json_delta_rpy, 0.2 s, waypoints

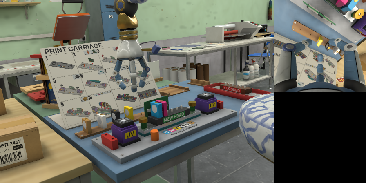R 528 226 111, -1 0 -100, 0 100 0, 53, tips 0 -34 147, 31 17 147, -30 17 147. Base. Camera -181 703 304, 80 -55 -24, -59 -81 -8

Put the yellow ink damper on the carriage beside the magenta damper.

{"arm": {"position": {"x": 21.6, "y": 2.6, "z": -38.3}, "rotation": {"roll": -0.3, "pitch": -0.5, "yaw": 0.1}, "index": {"index_x": -0.7, "index_y": -0.3, "index_z": 0.1}, "middle": {"middle_x": 0.8, "middle_y": -0.3, "middle_z": 0.1}}, "base": {"forward": -0.1, "left": 0.1, "turn_left": 0.0}}
